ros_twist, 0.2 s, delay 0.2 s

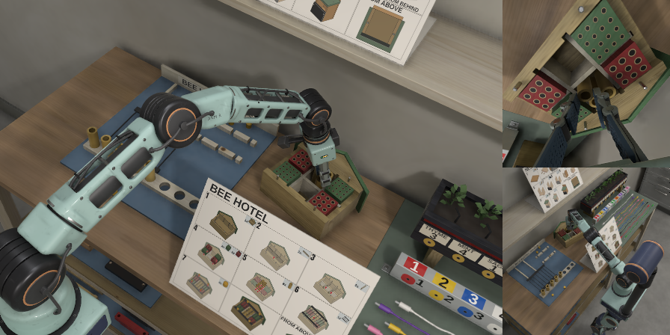R 724 -276 110, 23 -19 -95, 68 74 1, 26. Base. Camera -168 -488 1201, 57 27 -78, 53 -84 9

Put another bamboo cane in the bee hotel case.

twist: {linear: {x: 0.000, y: 0.000, z: -0.002}, angular: {x: 0.00, y: 0.00, z: 0.00}}
gripper: {position: 0.036}
cmd_vel: {linear: {x: 0.000, y: 0.000}, angular: {z: 0.00}}
